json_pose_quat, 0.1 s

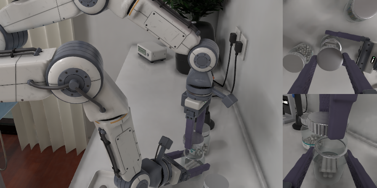R 850 81 47, 66 68 -31, 72 -70 0, 66. L 839 80 127, 0 0 -100, -47 -88 0, 56. Camera 762 -522 594, -10 87 -48, 99 11 0
{"right": {"position": [0.850, 0.081, 0.047], "rotation": [0.230, -0.745, -0.316, -0.541], "gripper": 0.066}, "left": {"position": [0.839, 0.080, 0.127], "rotation": [0.000, 0.970, -0.244, -0.002], "gripper": 0.056}}

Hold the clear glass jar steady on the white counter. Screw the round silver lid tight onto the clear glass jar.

{"right": {"position": [0.851, 0.081, 0.047], "rotation": [0.230, -0.744, -0.316, -0.542], "gripper": 0.056}, "left": {"position": [0.845, 0.074, 0.125], "rotation": [0.001, 0.970, -0.242, 0.001], "gripper": 0.046}}
